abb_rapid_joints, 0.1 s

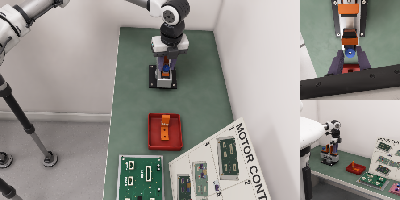R joints -57 99 87 91 81 93 -136, 779 105 126, 0 0 -100, 98 21 0, 31. Torso joints 633. Base. Camera 682 -535 781, 5 60 -80, 100 0 6
MoveAbsJ [-56.8,99.3,86.7,90.7,80.7,93.5,-136.4], vmax, fine, tool0;
g_MoveTo 30.5;
Set_torso [633.3];
Set_base [0.0,0.0,0.0];

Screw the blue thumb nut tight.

MoveAbsJ [-56.9,99.8,87.3,90.6,80.1,92.9,-154.1], vmax, fine, tool0;
g_MoveTo 14.5;
Set_base [0.1,0.1,0.0];
